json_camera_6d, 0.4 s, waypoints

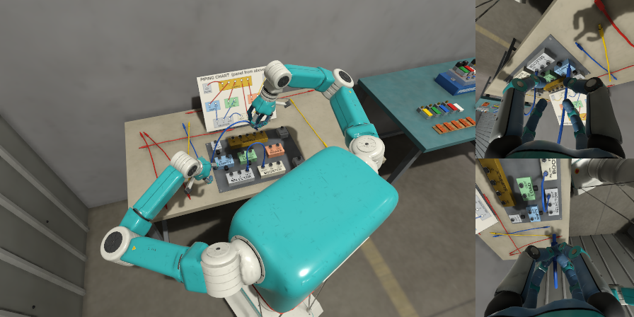R 68 -130 994, -28 64 71, -53 52 -67, 1, tips 0 -3 120, 6 0 123, 0 12 121, -12 0 121. L -117 49 1040, 25 14 96, -90 39 18, 40, tips 0 26 123, 26 0 123, 0 -27 123, -27 0 123. Base. Camera 1075, 1 -62 -79
{"right": {"position": [0.068, -0.130, 0.994], "rotation": [0.802, 0.565, -0.193, -0.526, 0.518, -0.675], "gripper": 0.001, "thumb": [0.000, -0.003, 0.120], "index": [0.006, 0.000, 0.123], "middle": [0.000, 0.012, 0.121], "ring": [-0.012, 0.000, 0.121]}, "left": {"position": [-0.117, 0.049, 1.040], "rotation": [0.349, 0.911, -0.220, -0.903, 0.390, 0.180], "gripper": 0.040, "thumb": [0.000, 0.026, 0.123], "index": [0.026, 0.000, 0.123], "middle": [0.000, -0.027, 0.123], "ring": [-0.027, 0.000, 0.123]}, "base": [0.000, 0.000, 0.000]}

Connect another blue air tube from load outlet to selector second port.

{"right": {"position": [0.066, -0.131, 0.994], "rotation": [0.802, 0.565, -0.193, -0.526, 0.517, -0.675], "gripper": 0.000, "thumb": [0.000, 0.013, 0.109], "index": [-0.022, 0.000, 0.100], "middle": [0.000, -0.011, 0.105], "ring": [0.011, 0.000, 0.105]}, "left": {"position": [-0.118, 0.049, 1.040], "rotation": [0.350, 0.910, -0.221, -0.903, 0.391, 0.181], "gripper": 0.039, "thumb": [0.000, 0.026, 0.123], "index": [0.026, 0.000, 0.122], "middle": [0.000, -0.026, 0.123], "ring": [-0.027, 0.000, 0.123]}, "base": [0.000, 0.000, 0.000]}
